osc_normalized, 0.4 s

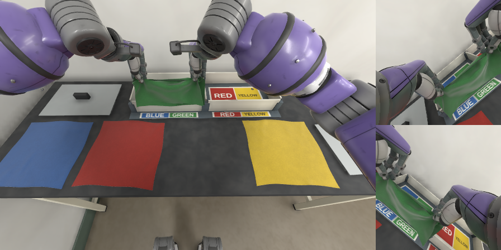R 561 -22 190, 10 2 -99, 98 17 10, 0, tips 17 38 124, 21 52 126, 3 45 124, -13 47 121. L 557 145 187, 10 -1 -100, -99 13 -10, 0, tips 15 -38 124, 21 -51 125, 8 -51 126, -13 -47 122. Base. Head 0 54. Camera 170 0 468, 58 0 -81, 0 -100 0

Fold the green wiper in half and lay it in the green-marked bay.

[0.220, 0.069, -0.007, 0.000, 0.000, 0.000, 1.00, 0.000, 0.000, 0.000, 0.000, 0.000, 0.000, 0.000, 0.000, 0.000, 0.000, 0.000, 0.000, 0.225, 0.068, -0.006, 0.000, 0.000, 0.000, 1.00, 0.000, 0.000, 0.000, 0.000, 0.000, 0.000, 0.000, 0.000, 0.000, 0.000, 0.000, 0.000, 0.000, 0.000, 0.000, 0.000, 0.000]
